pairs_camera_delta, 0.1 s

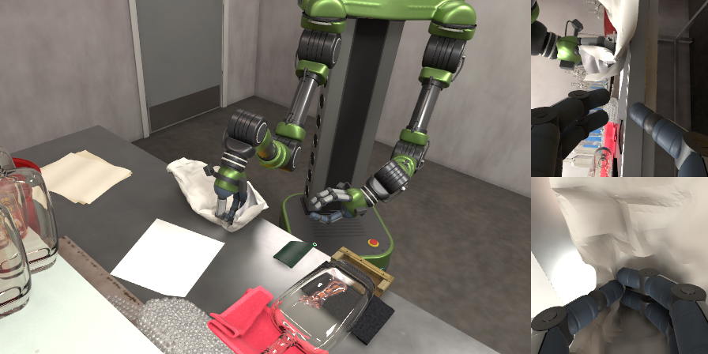R -85 104 968, -1 84 55, 57 -44 69, 0, tips 0 -5 142, 12 7 144, -12 7 145. L 136 88 1032, -94 13 -32, -7 83 55, 18, tips 0 18 145, 12 -17 147, -12 -17 147. Camera 1403, 7 -83 -55

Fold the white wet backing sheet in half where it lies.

R: position x=+0 y=+2 z=+2 rotation rx=+0.1 ry=+0.1 rz=+0.0 thumb thumb_x=+0 thumb_y=+7 thumb_z=-3 index index_x=+0 index_y=-5 index_z=-3 middle middle_x=+0 middle_y=-7 middle_z=-3 | L: position x=-3 y=+0 z=-6 rotation rx=-0.3 ry=+5.6 rz=+3.6 thumb thumb_x=+0 thumb_y=+1 thumb_z=+0 index index_x=+0 index_y=+0 index_z=+0 middle middle_x=+0 middle_y=-1 middle_z=+0
